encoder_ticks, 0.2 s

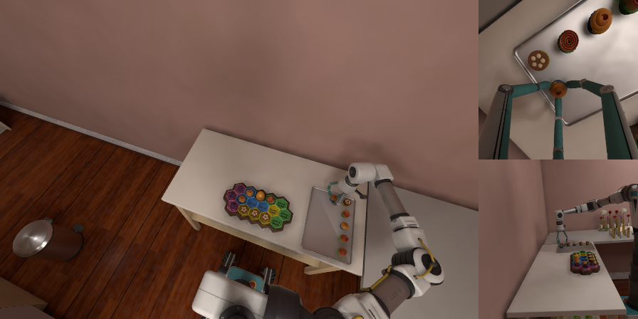R joints 70 48 -75 71 -104 85 82, 611 -312 36, 0 0 -100, -50 87 0, 34, tips 0 -24 199, 21 12 199, -18 11 200. Torso joints 377. Base. Camera 63 14 1087, 48 19 -86, 35 -94 -1
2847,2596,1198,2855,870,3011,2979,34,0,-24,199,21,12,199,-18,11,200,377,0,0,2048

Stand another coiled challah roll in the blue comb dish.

2857,2594,1198,2921,869,3038,3045,19,0,-21,198,17,10,198,-13,8,198,377,0,0,2048
